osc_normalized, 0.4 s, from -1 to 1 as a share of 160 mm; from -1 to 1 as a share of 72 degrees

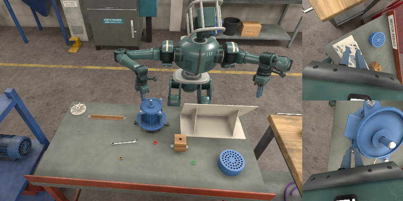R 343 -360 963, 0 0 -100, 86 51 0, 12. L 416 311 1087, 26 6 -96, 76 -63 17, 19. Base. Camera 1276 -222 1839, -72 -6 -69, -8 100 -1

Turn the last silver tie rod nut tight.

[0.000, 0.000, 0.000, 0.000, 0.000, -0.644, 1.00, 0.000, 0.000, 0.000, 0.000, 0.000, 0.000, 0.66, 0.000, 0.000, 0.000]
